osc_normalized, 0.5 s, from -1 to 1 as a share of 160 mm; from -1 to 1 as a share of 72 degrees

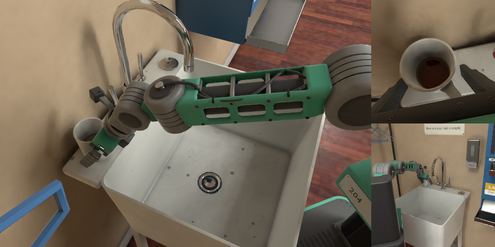R 702 -402 350, 41 -40 -82, -69 -72 0, 110. Camera 636 95 990, -21 -59 -78, -94 35 -1

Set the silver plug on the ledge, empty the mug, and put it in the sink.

[0.091, -0.088, -0.032, -0.001, 0.001, -0.008, -0.18]
